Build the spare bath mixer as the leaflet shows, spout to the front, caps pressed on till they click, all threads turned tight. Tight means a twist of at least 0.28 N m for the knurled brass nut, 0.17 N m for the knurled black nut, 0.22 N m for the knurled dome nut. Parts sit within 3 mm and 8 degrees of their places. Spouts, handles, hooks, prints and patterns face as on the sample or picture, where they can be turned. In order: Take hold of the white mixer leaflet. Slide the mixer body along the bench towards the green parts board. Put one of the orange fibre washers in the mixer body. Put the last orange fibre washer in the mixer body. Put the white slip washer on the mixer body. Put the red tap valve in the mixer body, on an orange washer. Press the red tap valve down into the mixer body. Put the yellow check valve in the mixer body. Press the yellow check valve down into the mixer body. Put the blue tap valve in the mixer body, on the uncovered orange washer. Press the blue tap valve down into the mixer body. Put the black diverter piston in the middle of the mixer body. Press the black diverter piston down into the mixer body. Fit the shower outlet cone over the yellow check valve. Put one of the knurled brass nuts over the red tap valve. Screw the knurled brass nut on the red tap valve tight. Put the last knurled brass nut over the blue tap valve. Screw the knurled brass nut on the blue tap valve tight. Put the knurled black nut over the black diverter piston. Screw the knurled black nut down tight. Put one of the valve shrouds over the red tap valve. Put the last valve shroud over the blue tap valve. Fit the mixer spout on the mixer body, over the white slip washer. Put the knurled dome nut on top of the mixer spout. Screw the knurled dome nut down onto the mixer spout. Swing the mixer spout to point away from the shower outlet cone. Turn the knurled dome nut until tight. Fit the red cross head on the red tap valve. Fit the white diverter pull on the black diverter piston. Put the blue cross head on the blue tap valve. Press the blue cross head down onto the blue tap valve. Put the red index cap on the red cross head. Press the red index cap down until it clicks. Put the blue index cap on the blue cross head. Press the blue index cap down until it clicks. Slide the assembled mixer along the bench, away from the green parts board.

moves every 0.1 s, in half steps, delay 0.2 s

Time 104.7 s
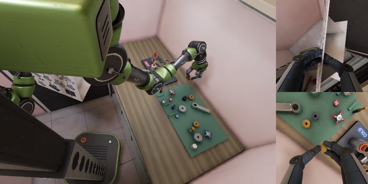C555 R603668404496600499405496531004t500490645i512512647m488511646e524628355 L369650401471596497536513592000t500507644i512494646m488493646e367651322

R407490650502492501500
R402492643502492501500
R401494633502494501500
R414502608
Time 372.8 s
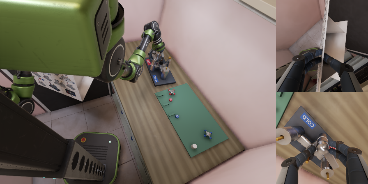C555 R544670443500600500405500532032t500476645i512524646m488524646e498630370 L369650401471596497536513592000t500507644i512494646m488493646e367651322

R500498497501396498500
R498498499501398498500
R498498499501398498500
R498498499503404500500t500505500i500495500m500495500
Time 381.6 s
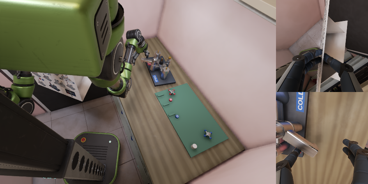C555 R516675443501600500415501447110t500436646i512562647m488563646e484643353 L369650401471596497536513592000t500507644i512494646m488493646e367651322

R493498465500492500500t500502500
R495498469500494500500
R498498476t500501500
R498498486
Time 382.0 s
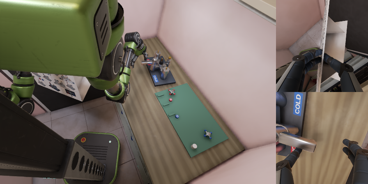C555 R514675436501600500419501442108t500437646i512562647m488563646e483646345 L369650401471596497536513592000t500507644i512494646m488493646e367651322

hold
Rt500501500
Rt500499500
hold
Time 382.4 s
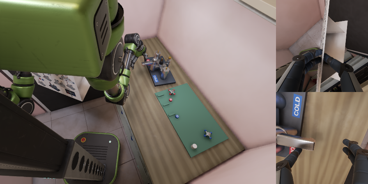C555 R514675435501600500419501441108t500437646i512562647m488563646e483646344 L369650401471596497536513592000t500507644i512494646m488493646e367651322

hold
hold
R502500497
hold
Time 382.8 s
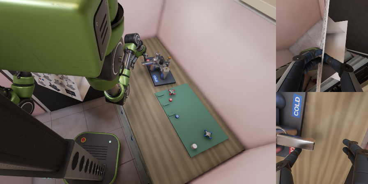C555 R514675435501600500419501441109t500436646i512562647m488563646e483646344 L369650401471596497536513592000t500507644i512494646m488493646e367651322

hold
hold
R502496504500500503500m500499500
R505490514t500504500i500497500m500495500
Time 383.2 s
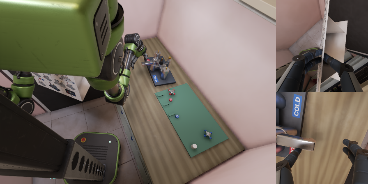C555 R514675435501600500419501441109t500436646i512562647m488563646e483646344 L369650401471596497536513592000t500507644i512494646m488493646e367651322

R515482523t500505500i500496500
R528476530m500494501
R541470535t500504500i500496500m500494501
R553470536500498500500t500508500i500492500m500495500
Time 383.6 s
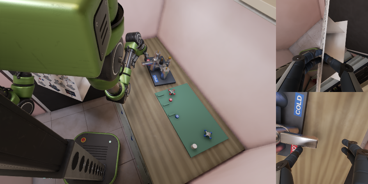C555 R515674437500600500419500441102t500440646i512559647m488559646e483646346 L369650401471596498536513592000t500507644i512494646m488493646e367651322

R561478534t500506500i500490500m500496500
R567486531500496500500t500507500i500489500m500493500
R568494525t500501500i500501500m500499500
R570496516t500509500i500496500m500494500
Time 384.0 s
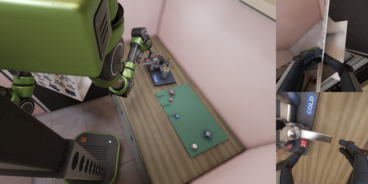C555 R524670444499600500419499441088t500447646i512551647m488553647e487642353 L369650401471596497536513592000t500507644i512494646m488493646e367651322

R565498505501498498500t500503500m500497500
R561498497501496498500t500510500i500489500m500489500
R551498490t500512500i500489500m500489500
R544498487t500512500i500488500m500489500
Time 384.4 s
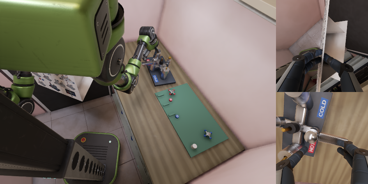C555 R536669446499600500420499439077t500453646i512546647m488547647e492639358 L369650401471596497536513592000t500507644i512494646m488493646e367651322

R532498486t500511500i500489500m500488500
R524498488t500508499i500494499m500494499
R514498491t500518495i500486497m500486497
R507500493t500505500i500495500m500495500
